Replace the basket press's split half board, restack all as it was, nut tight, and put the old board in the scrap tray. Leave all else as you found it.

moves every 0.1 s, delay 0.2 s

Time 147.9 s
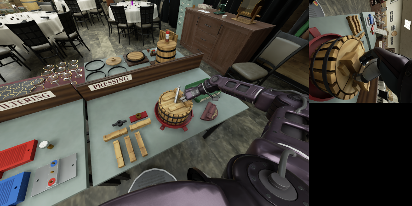C552 R547625356478586545410500457029t513516605i520559605m505559606r491535547l482535542e598563291 E486552

Rt500494500r500499505l500499503
R500498500t500498500l501499505
R500488500t500497500i500504500m500504500r500500502
R499476499501500501500r500500502l501499503
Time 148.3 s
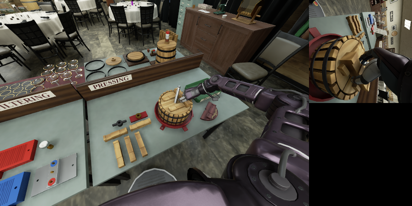C552 R547625356478587545410500457048t513508605i520569605m505570606r491534550l482533545e598563291 E486552

R496468494l500499502
R492466489r500500502l500500501
R483471477r500500502l500500501
R473479466499500499500
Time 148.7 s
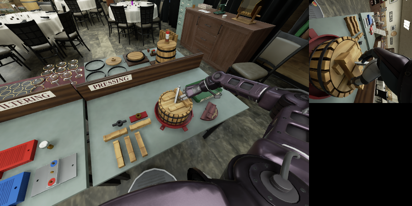C552 R546617355478586546410500457055t513506605i520573605m505573606r491534553l482533549e600559288 E486552

R464492458498500499500
R460503457497500499500r500500501
R458514459496500499500e499500502
R457520462496500498500
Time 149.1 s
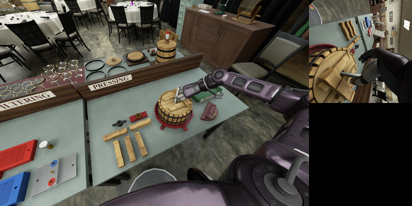C552 R536610343479587545410500457055t513505605i520573605m505574606r491534555l482533550e604557284 E486552

R457524465496500498500
R458526465496500499500
R459527465496500499500
R459526464496500498500
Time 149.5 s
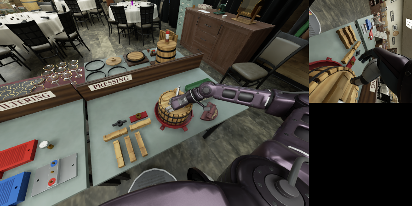C552 R521618329481589541410500457055t513505605i520573605m505574606r491534555l482533550e600559289 E486552

R459526463496500498500
R459525463496500498500
R461526464497501499500
R461528465497501499500
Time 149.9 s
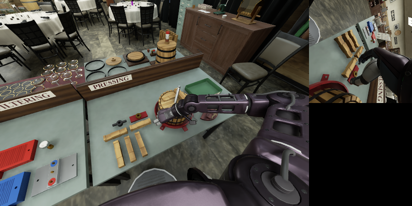C552 R506628315483592536410500457055t513505605i520573605m505574606r491534555l482533550e592567297 E486552

R462531467497501499500
R462533468
R464538471498500499500
R468540475
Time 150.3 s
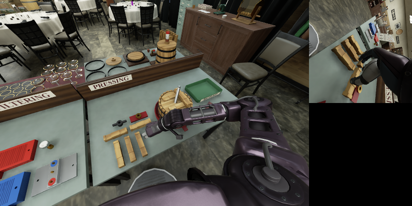C552 R491639302485593532409500458055t513505605i520573605m505574606r491534555l482533550e580582301 E486552

R478537482e476530495
R488530489
R495518496
R499508499
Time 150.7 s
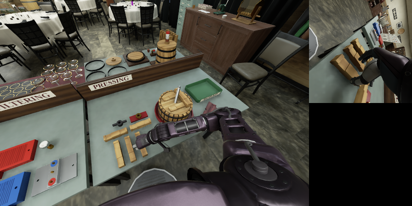C552 R481653294485594531409500458055t513505605i520573605m505574606r491534555l482533550e570595300 E486552

R499502500
hold
hold
hold
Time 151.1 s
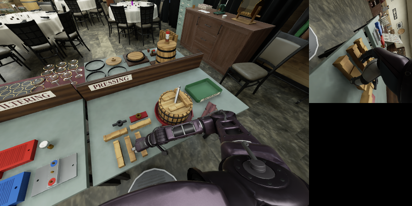C552 R480657293485594531409500458055t513505605i520573605m505574606r491534555l482533550e570596299 E486552

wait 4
R499508502t500504500i500495500m500495500
R499516503500500499500
R499520502t500504500m500495500
R499517500t500504500i500495500m500495500
R500510499t500504500i500495500m500494500
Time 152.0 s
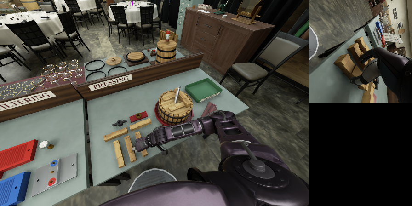C552 R480661294486594531409500458048t513508605i520569605m505570606r491534555l482533550e569597299 E486552

R500504499t500504500i500495500m500494500
Rt500504500i500495500m500494500
Rt500504500i500495500m500494500
Rt500504500i500495500m500494500
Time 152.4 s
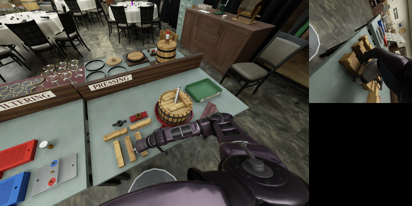C552 R480664294486594531409500458038t513512605i520564605m505563606r491534555l482533550e568598298 E486552

Rt500505500i500495500m500494500
Rt500505500i500494500m500500499
Rt500500499i500494500
Rt500507499i500497499m500495498
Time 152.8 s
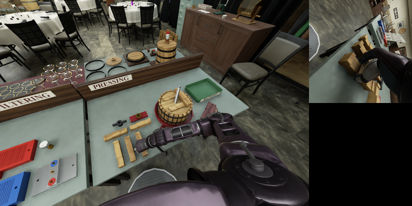C552 R480664294486594531409500458030t513516605i520558606m505558606r491534555l482533550e568598298 E486552

Rt501516496i499493497m500490497r500500498l500501498
Rt502526493i499490496m499487496l501500498
Rt502526493i499489497r500500497
Rm499488496l501501498
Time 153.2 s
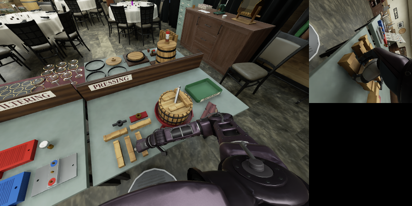C552 R480664294486594531409500458028t513516605i520556605m505556605r491534555l482533550e568598298 E486552

R499493500r500500498l501500498
R499480500r500500498
R503465505m500488495r500500498l500500498
R510453512501500499500
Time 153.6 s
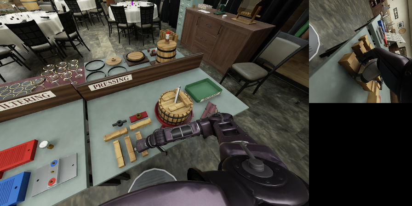C552 R480663294486594531409500458026t513517605i520556605m505556605r492534552l483533547e569597299 E486552

R517448521r500500498l500500498
R522448527502500498500
R525452531502500498500r500501498l500501498
R527454533502500497500
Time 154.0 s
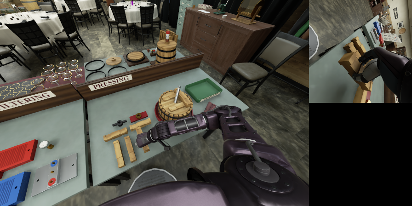C552 R485646299487594532409502458026t513517605i520556605m505556605r492534550l482533545e576584304 E486552

R528456534502500497500
R530459535503501497500
R531461536503501497500r500501499l500501500
R532461537503501497500
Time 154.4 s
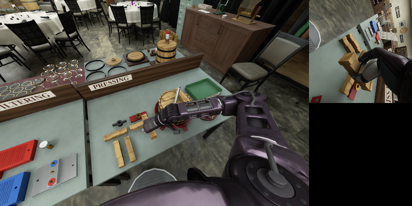C552 R494631311490593534409505458026t513517605i520556605m505556605r492534548l482534543e583571304 E486552

R532463538502500497500
R534467540502500497500
R536475542502500497500
R537485544
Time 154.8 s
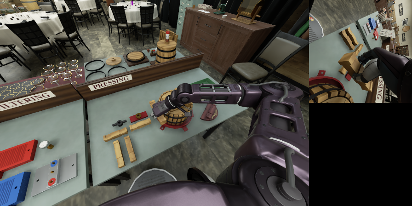C552 R508614327494592538409510459026t513517605i520556605m505556605r492535548l482535543e592558299 E486552

R535500540502500498500
R530515534
R520526521e499507500
R509529510e497508502
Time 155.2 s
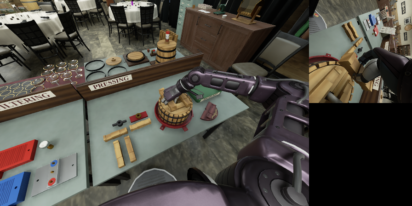C552 R522611343496592540410513459026t513517605i520556605m505556605r492535547l482535543e594557297 E486552

R502523502e498504502
R499513499e499503501
hold
hold
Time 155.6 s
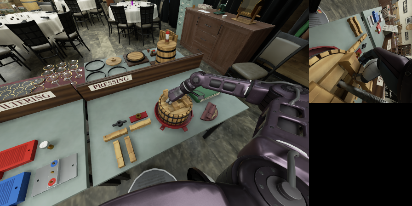C552 R526620347496592540410514459026t513517605i520556605m505556605r492535547l482535543e593559297 E486552

hold
hold
hold
hold
hold
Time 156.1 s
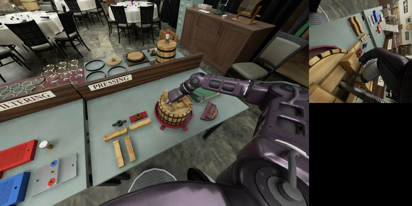C552 R526621347496592540410514459026t513517605i520556605m505556605r492535547l482535543e593559297 E486552

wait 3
R498502498501501501500
R496506498502501501500
R497508498t503525492i498489496m499487494r500501499
R498507498
R498505499500500501500
hold
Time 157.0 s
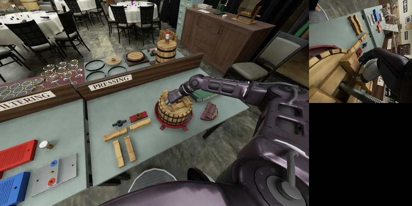C552 R525623347496591542409514460026t513517605i520556605m505556605r492536547l482535543e593560297 E486552

R499501499498500505500
R501501499497500508500
R502502500496500509500
R502502500497500508500
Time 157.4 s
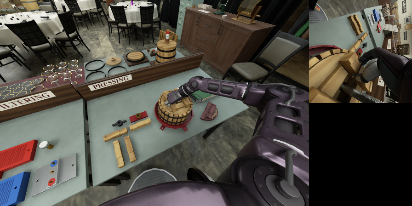C552 R525624347492591540409510460026t514517604i520556605m505556605r492536547l482535543e594561297 E486552

R501501500498500505500t501524493
hold
hold
hold
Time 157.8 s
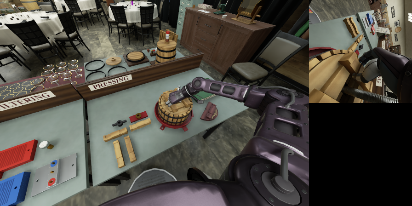C552 R525625347484592536408500460026t514517604i520556605m505556605r492536547l482535543e594563296 E486552

R499499500499500500500t500513498i499494499m500493498
R499499500499500499500t501500500i500499500m500499500
R499499500499500499500t500498500i500502500m500502500
R499499499t500496500i500504500m500504500
Rt500491500i500511500m500512500r500500501l500500501
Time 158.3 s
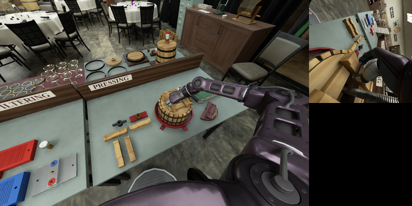C552 R525625347484592536408500460028t513516605i520556605m505556605r492536547l482535543e594563296 E486552

Rt499491500i500512500m500513500r500497503l500498504
Rt499496500i500509500m500509500r500499504l500499503
Rt499501500i500503500m500502500r500497504l501498505
R499491499t500498500i500505500m500504500r500500505
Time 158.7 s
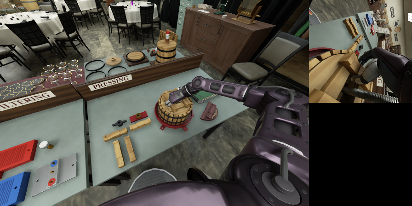C552 R525625347485592535408500460045t513508605i520566605m505566606r492536548l482535544e594563296 E486552

R499479499501500501500
R496469498501501501500
R491468496500503501500r500500502l500500501
R483474494498507501500
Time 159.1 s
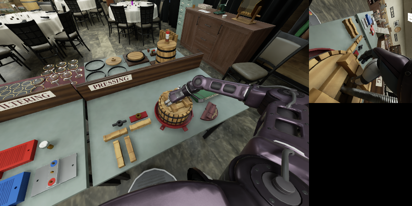C552 R525622347484592535408500460053t513506605i520572605m505572606r492534554l482533549e594562296 E486552

R475482493496511502500
R470493492494515502500e494493508
R469502492493518502500
R471507492492519503500
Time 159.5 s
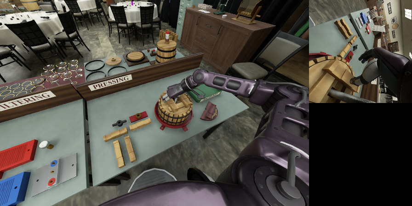C552 R519611345486593534405497470056t513505605i520574605m505573605r492534555l482533550e594558297 E486552

R474510492492520503500
R477511493492520504500
R478512494492520503500
R479514494492520503500
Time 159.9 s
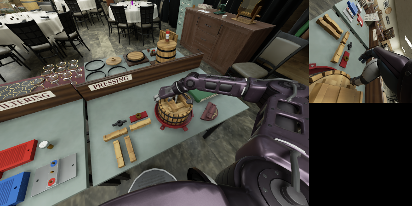C552 R509614342491596528400492495056t513505605i520574605m505573605r492534555l482533550e590558301 E486552

R481514495492519503500
R482515495492520504500
R483515496492520503500
R483516496493520503500
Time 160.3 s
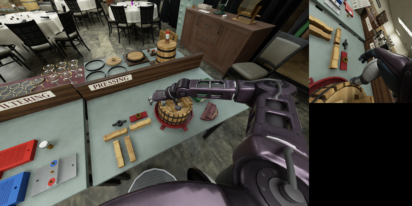C552 R502619340493598520403489520056t513505605i520574605m505573605r492534555l482533550e586562304 E486552

R483516496493520503500
R484517496493520504500
R484517496492520504500
R485518496492520503500
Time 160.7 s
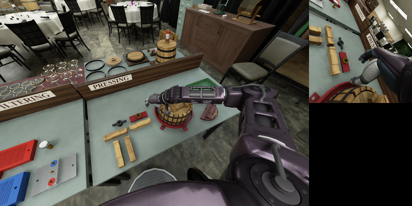C552 R495626339493599512412488546056t513505605i520574605m505573605r492534555l482533550e581570306 E486552

R485519496492520503500
R485520496493520503500
R485521496493520503500
R484523496493519503500e480522500
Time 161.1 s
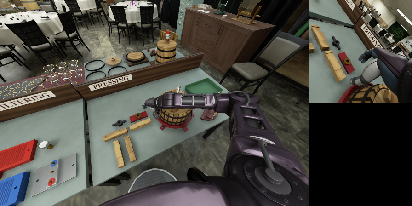C552 R490632337491600504425491565056t513505605i520574605m505573605r492534555l482533550e577577306 E486552

R484526495492519503500
R484531496493518502500
R484537496493517502500
R486537496496513502500
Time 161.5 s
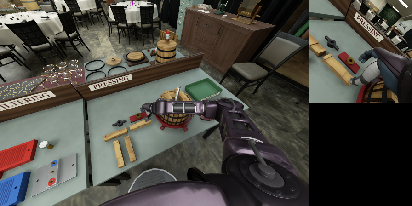C552 R485641336487599497444495583056t513505605i520574605m505573605r492534555l482533550e569586306 E486552

R491533497498507501500
R495522498
hold
R499502499
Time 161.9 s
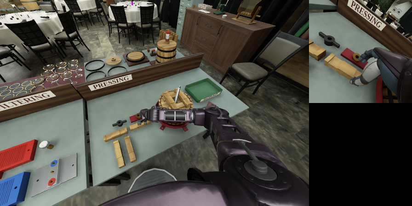C552 R480655335484598493460500592056t513505605i520574605m505573605r492534555l482533550e561597302 E486552

hold
hold
R500508500t500504500i500495500m500495500
R500517501501499500500
R499522501i500495500m500495500
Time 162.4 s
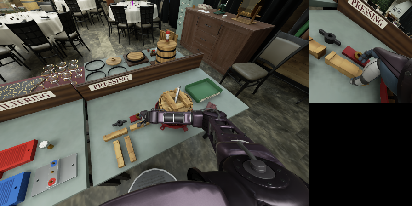C552 R480658335484598493460500592055t513505605i520573605m505573606r492534555l482533550e561598302 E486552

R499519501t500504500i500495500m500495500
R499511500i500495500m500495500
Rt499504500i500495500m500495500
Rt499504500i500495500m500494500
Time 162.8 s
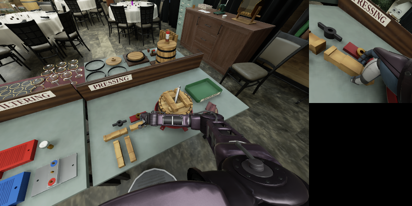C552 R480665335484598493459500591043t513510605i520566605m505566606r492534555l482533550e559601300 E486552

Rt500504500i500495500m500494500
Rt500504500i500495500m500494500
Rt500505500i500495500m500494500
Rt500505500i500495500m500494500
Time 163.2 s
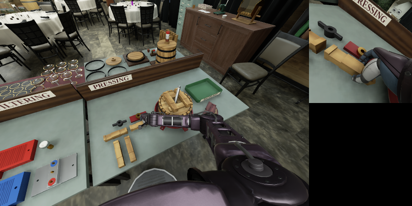C552 R480665335484598493459500591032t513514605i520560605m505559606r492534555l482533550e559601300 E486552

Rt500501500i500495500m500499500
Rt500505499i500498500m500497499
Rt501515497i499495499m500493497r500500498l500500499
Rt502524493i499491497m500489495l500500498
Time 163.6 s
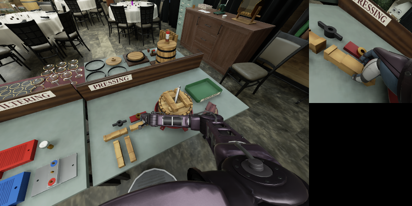C552 R480665335484598493459500591029t513515605i520557606m505557606r492534555l482533550e559601300 E486552

Rt502526492i499489496m500487494r500500497l501500498
Rt502526492i499488496m499486494l501500498
R500492499r500500498l501501498e502494505
R500478499r500500498l500500498
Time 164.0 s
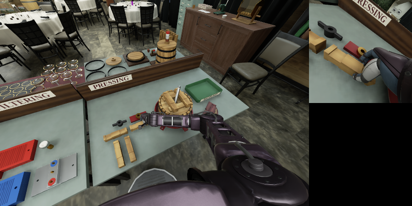C552 R480665335484598493459500591026t513517604i520556605m506556605r492534553l482533548e559601300 E486552

R502462499r500500498l500500498
R506448498
R511441497501500501500r500500498l500500498
R517439497502500502500e527470507
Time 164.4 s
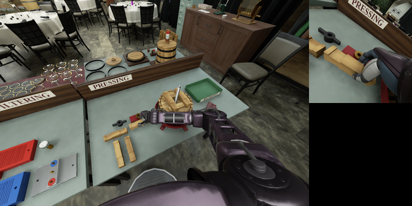C552 R481653335484598494459499591026t513517604i520556605m505556605r492534551l482533546e563595303 E486552

R523441499502500502500e531467504
R529442501502500502500r499501498l500501499e535465500
R535447502502500502500e539465493
R541451502503500502500
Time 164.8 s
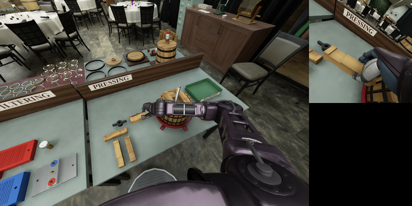C552 R487633335482598496459496591026t513517604i520556605m505556605r492534549l482533544e571587305 E486552

R546456503503500502500
R549460503502500502500
R553465505502500503500
R555471506502500503500
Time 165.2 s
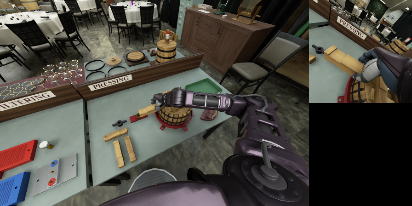C552 R505614336479598500460491591026t513517604i520556605m505556605r491535548l482534544e590571298 E486552

R557478510503500502500
R558487515502500502500
R555498521502501501500
R551511525501501501500
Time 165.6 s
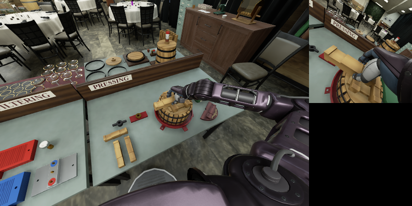C552 R527605340475597503460487591026t513517604i520556605m505556605r491535548l482534544e604560283 E486552

R539521522
R524526515501500500500
R510522508
R502512502
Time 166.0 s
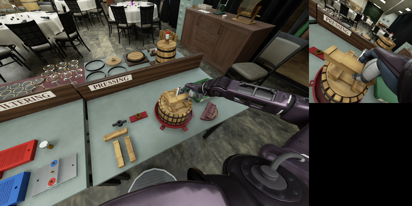C552 R542610348474597504461486591026t513517604i520556605m505556605r491535548l482534544e607557277 E486552

R499503500
hold
hold
hold
hold
